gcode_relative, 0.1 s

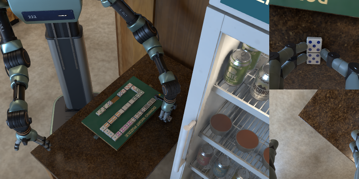R 580 -107 110, 0 0 -100, 0 100 0, 126, tips 0 -75 146, 12 74 147, -12 74 147. L 389 548 19, 0 0 -100, -77 64 0, 22, tips 0 19 145, 12 -20 146, -12 -19 146. Base. Camera 1304 316 1398, -63 4 -78, 7 100 0

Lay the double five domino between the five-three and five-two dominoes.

T2 G91 G1 X-0.5 Y-0.6 Z7.8 A0.2 B0.0 C0.2 S6.8
